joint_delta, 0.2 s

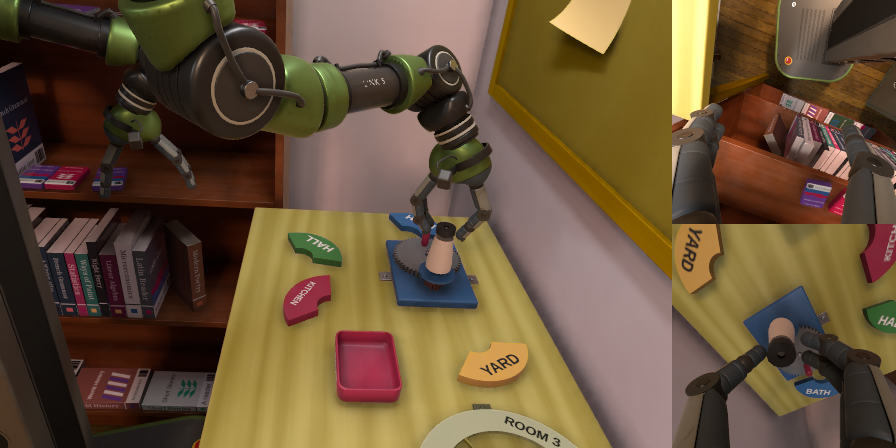R joints -27 17 71 -37 -74 -107, 564 -45 935, -1 1 -100, -76 65 2, 38, tips 0 -28 145, 12 26 146, -12 27 146. L joints 0 -46 121 0 -109 0, 107 221 913, 10 0 -100, -100 0 -10, 126, tips 0 75 145, 12 -74 147, -12 -74 147. Torso joints 815. Camera 174 -642 1339, 28 81 -51, 96 -28 7

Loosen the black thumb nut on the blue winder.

R495586373487295825499t500500501i500500500m500500501
